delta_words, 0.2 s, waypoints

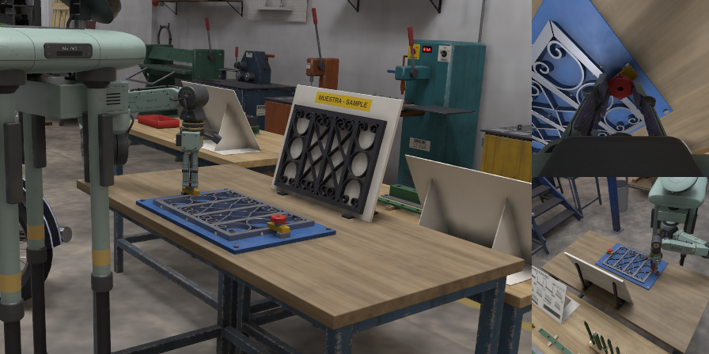R -202 451 1956, 0 100 0, 7 0 100, 37. Base. Camera 1359, 1 22 98, 100 -4 0

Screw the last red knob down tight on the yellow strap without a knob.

R near 1 tipnear 1 cw 9 close 9 B500500500
